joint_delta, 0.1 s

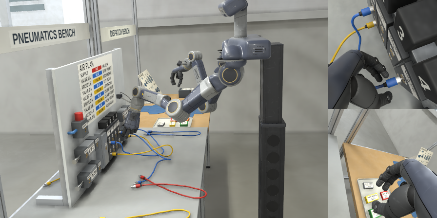R joints 31 34 10 121 -3 -106 -6, 412 -459 1151, 16 -13 -98, 77 -60 21, 27, tips 15 26 124, 24 68 126, 6 68 125, -10 40 66, -21 39 59. L joints -9 58 -43 48 17 -88 142, 644 -9 972, 39 -46 -80, 0 -87 50, 25, tips 14 -26 124, 24 -67 125, 6 -67 125, -10 -41 60, -21 -40 55. Torso joints 691. Base. Camera 124 1813 1557, 16 -96 -24, -99 -15 -5

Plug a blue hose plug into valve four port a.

R500500500501500499500500 L500500500501500499499495t501495500i500504500m501504500r500501506l500501505
